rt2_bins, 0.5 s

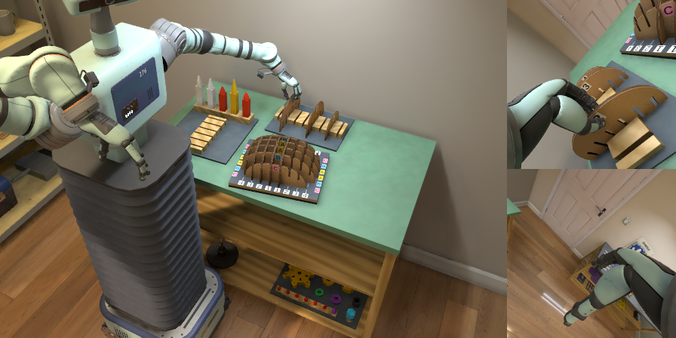R 334 -352 601, 0 0 -100, 100 0 0, 81, tips 13 -10 103, 18 89 104, 3 90 105. L 253 691 112, 11 -1 -99, -99 0 -11, 15, tips 13 -26 104, 18 -53 106, 4 -54 105. Base. Camera 858 -839 1190, -34 66 -67, 89 45 0

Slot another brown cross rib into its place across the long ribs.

0 128 128 128 128 128 128 0 128 128 128 128 128 128 128 128 128 128 128 128 128 128 128 255 129 113 125 127 140 124 128 134 128 128 128 128
